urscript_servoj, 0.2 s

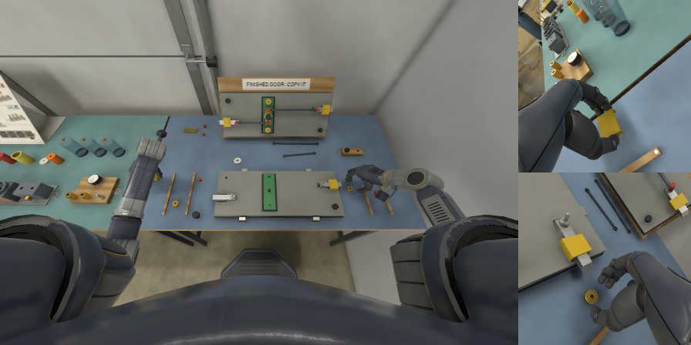R joints 99 54 -101 87 80 -51 -46, 411 -389 44, 0 0 -100, 87 50 0, 37, tips 15 21 124, 24 73 126, 7 73 125, -10 40 66, -22 39 59. L joints 65 32 -68 84 -7 -93 84, 453 441 51, -1 0 -100, -11 -99 0, 35, tips 15 -20 124, 24 -70 125, 7 -71 125, -10 -42 57, -21 -41 51. Torso joints 698. Base. Head 0 60. Camera 99 0 692, 50 0 -87, 0 -100 0
servoj([1.7305, 0.9497, -1.7680, 1.5242, 1.4032, -0.8834, -0.8085]) # right
rq_move(156) # right
set_thumb([0.015, 0.021, 0.124]) # right
set_index([0.024, 0.073, 0.126]) # right
set_middle([0.007, 0.073, 0.125]) # right
set_ring([-0.010, 0.040, 0.066]) # right
set_little([-0.022, 0.039, 0.059]) # right
servoj([1.1304, 0.5611, -1.1896, 1.4612, -0.1281, -1.6229, 1.4596]) # left
rq_move(161) # left
set_thumb([0.015, -0.020, 0.124]) # left
set_index([0.024, -0.070, 0.125]) # left
set_middle([0.007, -0.071, 0.125]) # left
set_ring([-0.010, -0.042, 0.057]) # left
set_little([-0.021, -0.041, 0.051]) # left
set_torso([0.698])
set_base([0.000, 0.000, 0.0000])
set_head([0.0008, 1.0488])

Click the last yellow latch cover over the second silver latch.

servoj([1.7318, 0.9504, -1.7677, 1.5255, 1.4041, -0.8842, -0.8088]) # right
set_little([-0.021, 0.039, 0.059]) # right
servoj([1.1780, 0.5582, -1.2383, 1.5875, -0.1159, -1.6752, 1.3885]) # left
rq_move(201) # left
set_thumb([0.016, -0.034, 0.121]) # left
set_index([0.023, -0.063, 0.124]) # left
set_middle([0.006, -0.064, 0.123]) # left
set_ring([-0.010, -0.042, 0.056]) # left
set_base([0.000, 0.000, -0.0002])
set_head([0.0021, 1.0468])
